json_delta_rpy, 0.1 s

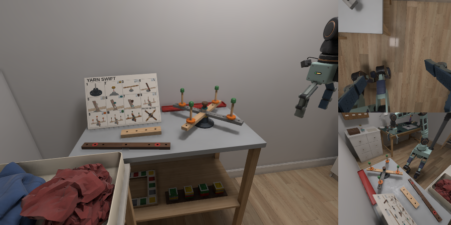R 371 -351 201, 0 0 -100, 0 -100 0, 138. Base. Camera 85 358 487, 82 -37 -44, -42 -91 -3

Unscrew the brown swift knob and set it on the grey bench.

{"arm": {"position": {"x": -0.1, "y": 0.1, "z": 11.3}}}
